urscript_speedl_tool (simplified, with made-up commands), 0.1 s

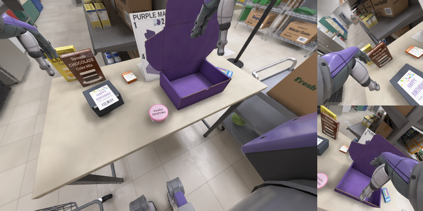R 138 136 328, 0 100 0, -39 0 92, 96, tips 15 -12 123, 21 106 124, 4 106 125, -13 107 122. L -342 191 310, -2 100 4, 41 4 -91, 82, tips 15 2 124, 21 -95 126, 4 -95 125, -12 -96 122. Base. Camera 1199, 0 81 59, 100 0 0

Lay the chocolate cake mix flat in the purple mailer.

right: speedl(in_tool([0.000, 0.000, 0.000, 0.00, 0.00, 0.00]), a=5)
right: rq_move(0)
right: set_thumb([0.000, 0.000, 0.000])
right: set_index([0.000, 0.000, 0.000])
right: set_middle([0.000, 0.000, 0.000])
right: set_ring([0.000, 0.000, 0.000])
left: speedl(in_tool([0.074, -0.200, -0.013, 0.33, -0.04, -0.15]), a=5)
left: rq_move(66)
left: set_thumb([0.000, 0.028, 0.012])
left: set_index([0.000, -0.049, 0.000])
left: set_middle([0.000, -0.065, 0.000])
left: set_ring([0.000, -0.014, 0.000])
set_base([0.000, 0.000, 0.00])
